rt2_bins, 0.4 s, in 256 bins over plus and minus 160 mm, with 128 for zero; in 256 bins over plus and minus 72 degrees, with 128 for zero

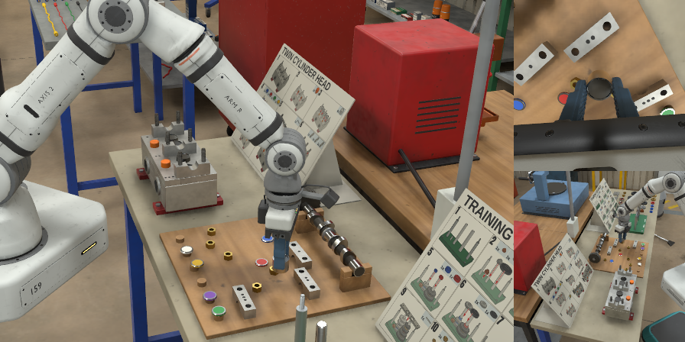R 552 216 68, 0 1 -100, 26 -96 0, 31. Base. Camera 1043 -884 871, -40 80 -46, 89 46 2

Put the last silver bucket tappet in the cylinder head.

0 74 161 163 128 128 107 254 128 128 128
